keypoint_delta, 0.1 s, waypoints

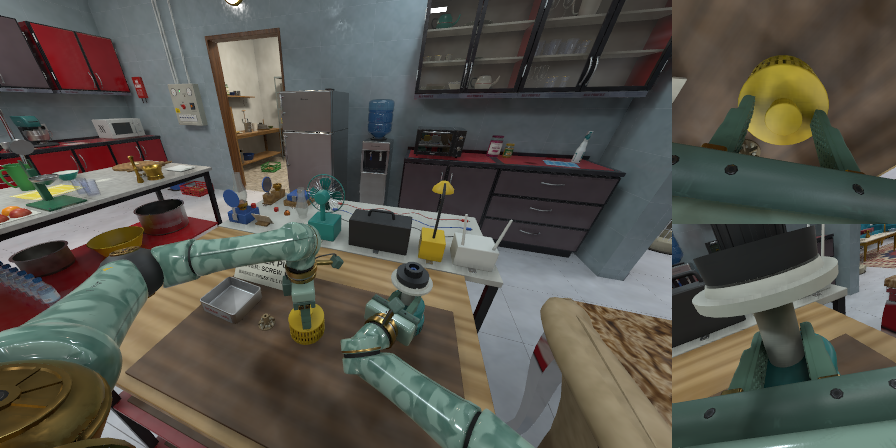R 187 434 420, 66 6 75, 75 0 -66, 33. L -75 458 390, 1 100 -1, 17 -1 -99, 58. Base. Head 35 28. Camera 528, 0 47 88, 100 0 0

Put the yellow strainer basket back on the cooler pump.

R501500500506501494491501508 L500500500494500539508499461 B500499500 E500501
